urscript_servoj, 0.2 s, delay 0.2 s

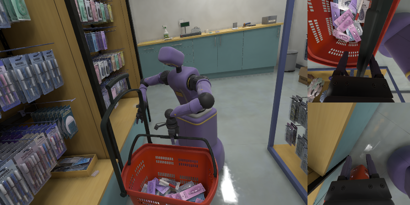R joints 77 74 -96 117 -141 71 -23, 354 -310 461, 18 -32 -93, -97 8 -22, 36. L joints 112 50 -115 115 79 -69 12, 384 157 522, -1 3 -100, -83 -56 0, 50. Torso joints 24. Camera 943 846 1169, -51 -77 -39, -79 60 -15
servoj([1.3509, 1.2883, -1.6813, 2.0480, -2.4557, 1.2367, -0.3956]) # right
rq_move(122) # right
servoj([1.9599, 0.8694, -2.0157, 2.0114, 1.3866, -1.2038, 0.2052]) # left
rq_move(67) # left
set_torso([0.024])

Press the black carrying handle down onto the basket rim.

servoj([1.3562, 1.2946, -1.6781, 2.0575, -2.4526, 1.2420, -0.3977]) # right
servoj([1.8143, 0.7609, -2.0976, 2.0654, 1.2086, -1.1056, 0.4383]) # left
set_torso([0.022])
